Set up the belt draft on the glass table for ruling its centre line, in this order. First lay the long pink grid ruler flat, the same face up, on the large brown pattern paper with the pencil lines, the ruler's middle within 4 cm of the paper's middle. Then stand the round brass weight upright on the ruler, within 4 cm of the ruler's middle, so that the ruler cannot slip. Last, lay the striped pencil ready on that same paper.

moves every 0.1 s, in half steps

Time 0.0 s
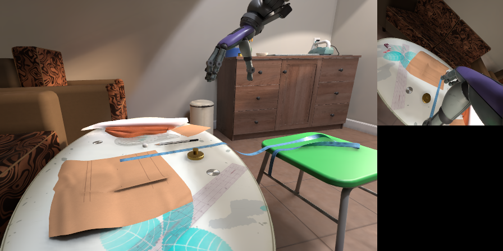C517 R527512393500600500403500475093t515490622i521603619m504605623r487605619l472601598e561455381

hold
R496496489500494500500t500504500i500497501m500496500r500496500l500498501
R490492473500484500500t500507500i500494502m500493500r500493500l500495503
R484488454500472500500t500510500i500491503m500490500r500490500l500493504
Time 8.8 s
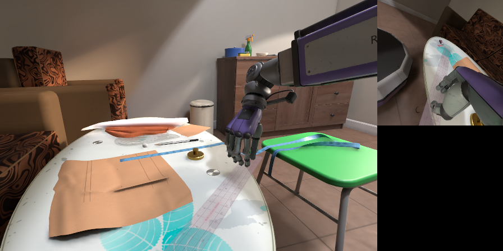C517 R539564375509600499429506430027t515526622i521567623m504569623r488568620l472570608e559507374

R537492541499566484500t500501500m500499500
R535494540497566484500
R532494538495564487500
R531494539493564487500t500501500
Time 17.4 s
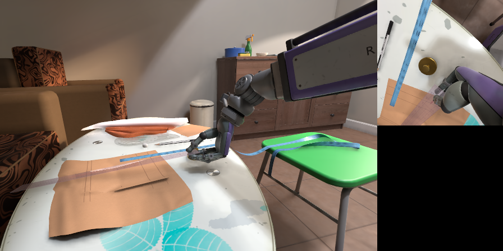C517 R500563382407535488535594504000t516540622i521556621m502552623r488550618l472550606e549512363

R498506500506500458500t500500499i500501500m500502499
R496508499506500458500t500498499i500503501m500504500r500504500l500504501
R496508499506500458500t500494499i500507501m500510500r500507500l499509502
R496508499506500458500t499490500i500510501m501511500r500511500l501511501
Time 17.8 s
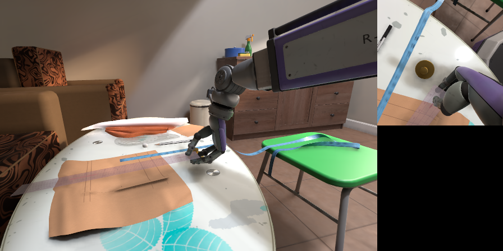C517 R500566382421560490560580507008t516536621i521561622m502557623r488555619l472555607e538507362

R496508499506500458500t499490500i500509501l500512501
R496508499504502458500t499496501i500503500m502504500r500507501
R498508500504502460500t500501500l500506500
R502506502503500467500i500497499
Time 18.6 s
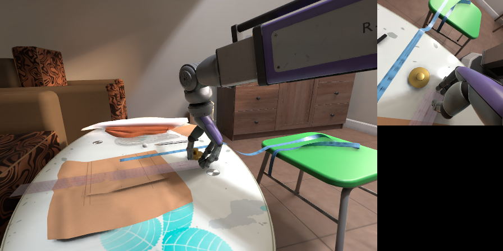C517 R504567384454589494588546510020t515530622i521565623m504565623r488565620l472569608e519505362

R510450516504500469500
R500446531504500460500
R489458553506500452500
R481476565506500452500
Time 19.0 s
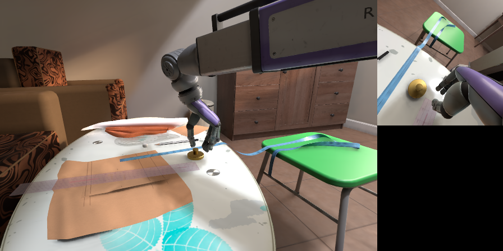C517 R505558390479598497597521512020t515530622i521565623m504565623r488565620l472569608e507500367

R480488559506500460500
R484496542503500473500
R492498522501500485500
hold
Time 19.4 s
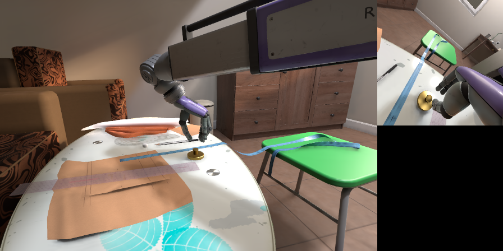C517 R503557399500600499599500512020t515530622i521565623m504565623r488565620l472569608e494503376

hold
hold
R502510500t500497500i500503500m500503500r500503500l500503500
R502520500t500493500i500507500m500507500r500507500l500505500
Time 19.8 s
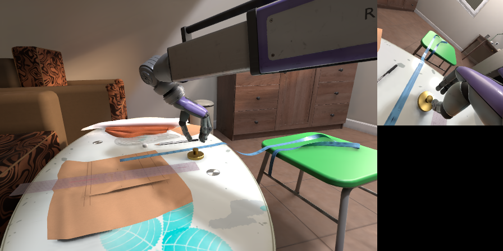C517 R503558399500600500599500512023t515529622i521567623m504567623r488567620l472571608e494503376

R502526500t500490500i500510500m500509500r500510500l500508499
R500526500t500489500i500511500m500510500r500510500l500508499
R500524500t500489500i500511500m500511500r500511500l501509498
R500524500t500489500i500510500m500511500r500511500l500510498
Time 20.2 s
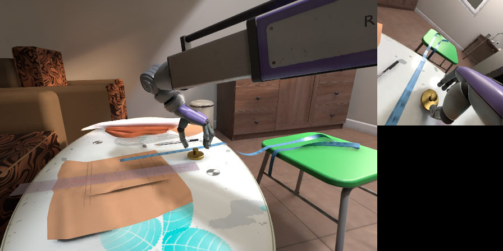C517 R503563399500600500599500512050t515516622i521580623m504580623r488581620l473581607e494508376

R500524500t500489500i500510500m500510500r500510500l500510497
R500524500m500507500
R500522500
R500520500
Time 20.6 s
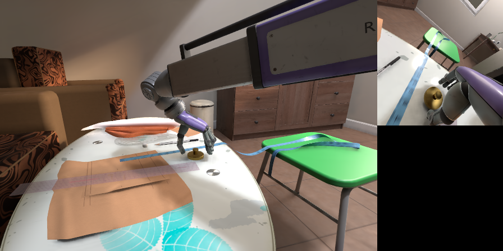C517 R503568399500600500599500512067t515507622i521589623m504588623r488588620l472589604e494512376

R500520500
R502518500
R502512500
hold
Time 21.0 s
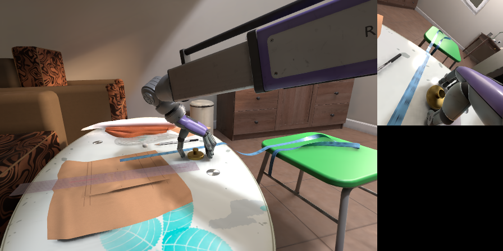C517 R503571400500600500599500512067t515506622i521589623m504589623r488588620l472589604e494515376

hold
Rt500503500i500497500m500497500r500498500l500497501
Rt500505500i500495500m500495500r500496500l500496501
Rl500496501
Ri500495500m500495500r500496500
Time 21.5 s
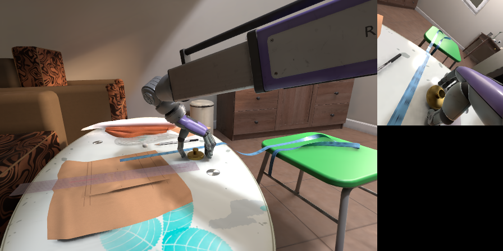C517 R503571400500600500599500512061t514508622i521584623m504585623r488585620l472585605e494515376

Ri500494500m500495500r500496500l500501500
Rt501504500i500494500m500495500r500496500l500501500
Rt500504500i500495500m500495500r500495500
Rt500505500i501500500m500495500r500495500l500497501
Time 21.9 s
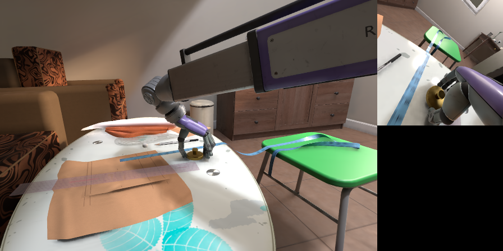C517 R503571400500600500599500512053t515511622i521578623m504580623r488579620l472586605e494515376

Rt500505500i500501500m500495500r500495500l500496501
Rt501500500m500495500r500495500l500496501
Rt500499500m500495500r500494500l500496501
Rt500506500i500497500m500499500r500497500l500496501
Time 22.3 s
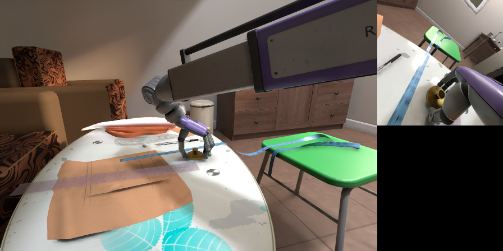C517 R503571400500600500599500512051t515512622i521579623m504576623r488573620l472581607e494515376

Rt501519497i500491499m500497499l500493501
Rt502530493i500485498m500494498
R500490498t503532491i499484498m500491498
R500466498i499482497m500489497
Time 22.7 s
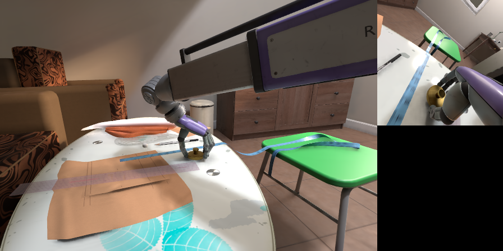C517 R503570399500600499599500512046t515517622i521578623m504578623r488572620l472574607e494515376

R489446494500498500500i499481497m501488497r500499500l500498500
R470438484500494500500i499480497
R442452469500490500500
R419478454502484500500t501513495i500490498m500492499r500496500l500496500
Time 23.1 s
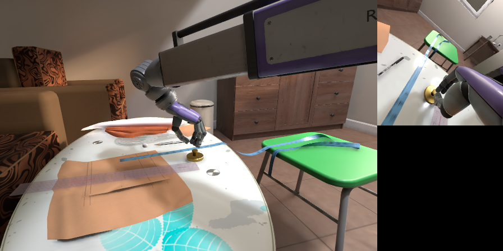C517 R495560395500600500599500517003t518544614i520559620m505566620r488571620l472572607e489506373

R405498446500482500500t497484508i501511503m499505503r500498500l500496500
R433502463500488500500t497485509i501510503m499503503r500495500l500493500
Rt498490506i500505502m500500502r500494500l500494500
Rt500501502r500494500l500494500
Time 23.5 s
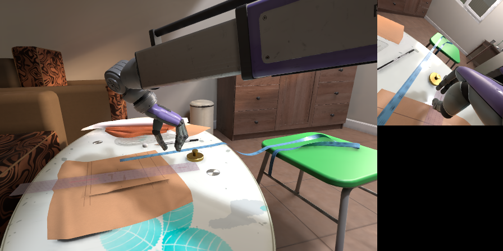C517 R484560389500600500597500524019t515532622i521566623m504566623r488565620l472565608e478506365

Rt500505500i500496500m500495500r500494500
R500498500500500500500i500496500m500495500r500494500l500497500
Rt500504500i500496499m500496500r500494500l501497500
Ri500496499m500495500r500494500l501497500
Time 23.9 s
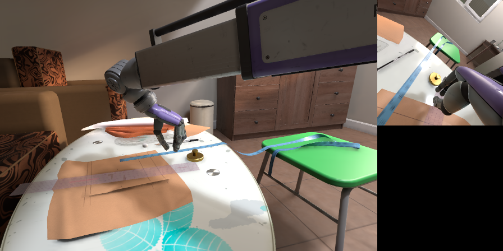C517 R484560389500600500597500524008t515537622i521561622m504560623r488557620l472560608e478506365

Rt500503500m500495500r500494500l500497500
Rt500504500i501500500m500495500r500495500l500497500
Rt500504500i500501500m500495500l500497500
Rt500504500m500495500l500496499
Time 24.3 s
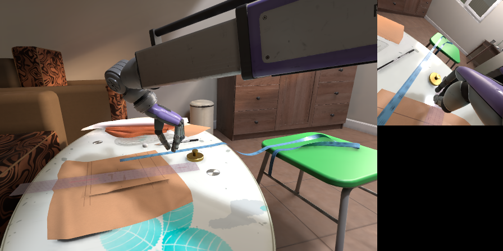C517 R484560389500600500597500524002t515541622i521560622m504555623r488552620l472557608e478506365

R504500501t500494500m500505500r500507500l500504500
R522500508t500490500i500503501m500510500r500510500l501506500
R542498516t500487500i500506501m500510500r500512500l500510501
R560498524t500488500i500509501m500512500r500513500l499512501
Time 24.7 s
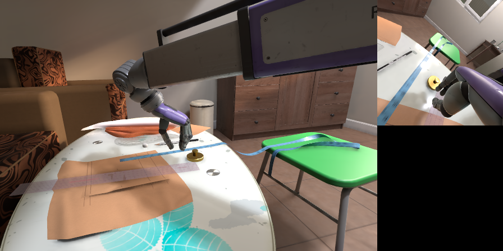C517 R488560391500600500597500524015t515533622i521564623m504562623r488561620l473562608e482506366

R565500527500498500500t500488500i500510500m500512500r500513499l500511500
R565506527t500489500i500512500m500513500l500512499
R556512523t500489500i500511499m500511500r500511500l501510499
R536520515t500488500i500511500m500511500r500512500l501509498
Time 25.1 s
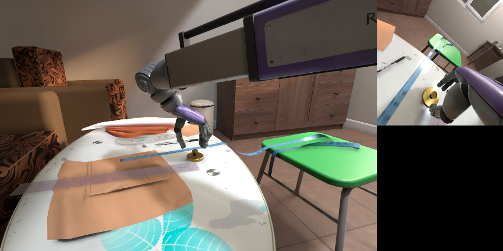C517 R502562397500600500597500524046t515518622i521579623m504579623r488578620l473579607e493507370

R518526507t500488500i500510500m500511500r500513500l500508498
R504528501t500491500i500508500m500508500r500509500l500508498
R500526498l499507498
R500522498m500502500
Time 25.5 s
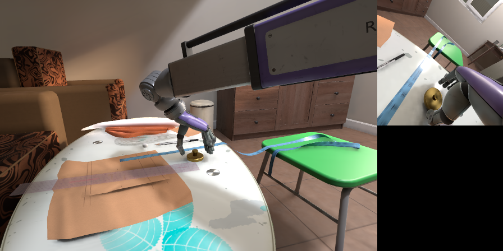C517 R503567397500600500597500524066t515507622i521588623m504588623r488588620l473587605e495512370

R500520500
R500518500
R500516500
R500510498
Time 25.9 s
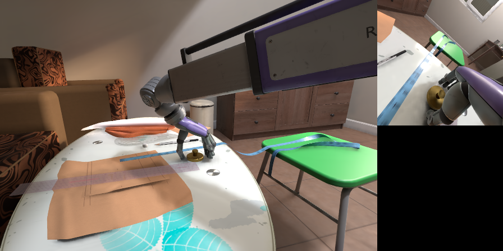C517 R503571397500600500597500524067t515507622i521588623m504588623r488589620l472589604e495515371

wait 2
R500504500
hold
Rt500503500i500497500m500497500r500497500l500497501
R500502498501500496500t500505500i500496500m500495500r500496500l500496501
Ri500496500r500496500l500496501
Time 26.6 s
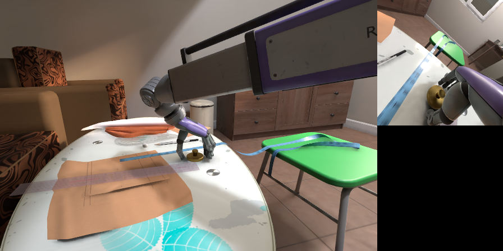C517 R502571397501600500597499524063t516508622i521585623m504585623r488586620l472586605e495515370

R500502498501500496500i500495500m500495500r500496500l500497501
Ri500495500m500495500r500496500l500500501
Ri500495500m500495500r500495500l500499500
Rt499505500i500495500m500495500r500495500l500496501
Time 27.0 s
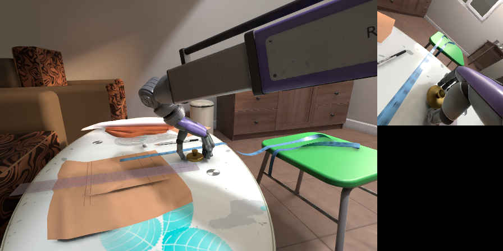C517 R502571397501600501597499524055t516510622i521580623m504579623r488580620l472584606e494515370

Rt499505500i500501500m500495500r500495500l500497501
Rt499505500m500495500r500495500l500499500
Rt499506500m500498500r500495500l500497501
R500502500t500505499i500498500r500496500l500494501
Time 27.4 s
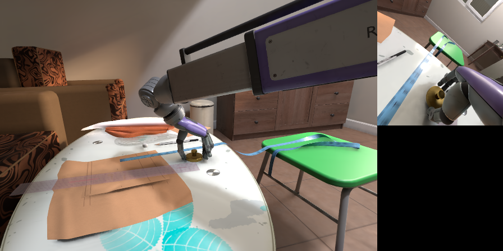C517 R502571397501600501597499524052t515512622i521581623m504577623r488574620l472580607e494515370

R500498500t501517497i500491499m500495498l500493501
R502490500t502527494i500485499m500491498
R502482500t502530492i499484498m500488497
R500478500i499482498m501486497
